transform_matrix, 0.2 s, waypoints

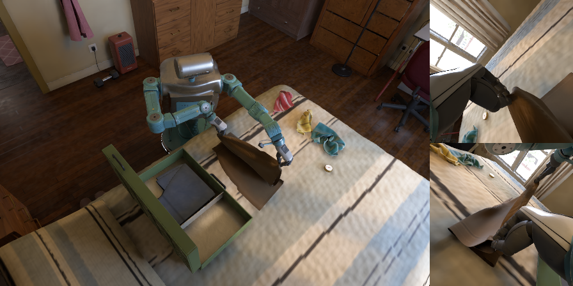R 454 159 129, -7 14 -99, 70 71 5, 0, tips 16 29 124, 20 42 123, 3 43 123. L 787 421 236, 1 13 -99, -80 -59 -9, 0, tips 16 -29 124, 21 -45 124, 7 -44 124. Base. Camera 1492 -147 1409, -59 16 -79, 16 98 7
right matrix: -0.706 0.705 -0.067 0.454 0.693 0.708 0.135 0.159 0.143 0.049 -0.989 0.129; gripper: 0.000; thumb: 0.016 0.029 0.124; index: 0.020 0.042 0.123; middle: 0.003 0.043 0.123
left matrix: 0.595 -0.803 0.008 0.787 -0.797 -0.589 0.134 0.421 -0.103 -0.087 -0.991 0.236; gripper: 0.000; thumb: 0.016 -0.029 0.124; index: 0.021 -0.045 0.124; middle: 0.007 -0.044 0.124
base: 0.000 0.000 0.000

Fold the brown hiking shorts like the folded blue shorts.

right matrix: -0.717 0.693 -0.078 0.461 0.680 0.719 0.144 0.153 0.156 0.050 -0.986 0.116; thumb: 0.018 0.054 0.114; index: 0.018 0.029 0.115; middle: 0.005 0.038 0.120
left matrix: 0.591 -0.805 0.048 0.803 -0.800 -0.577 0.165 0.402 -0.105 -0.136 -0.985 0.227; thumb: 0.019 -0.058 0.113; index: 0.018 -0.029 0.115; middle: 0.005 -0.038 0.120
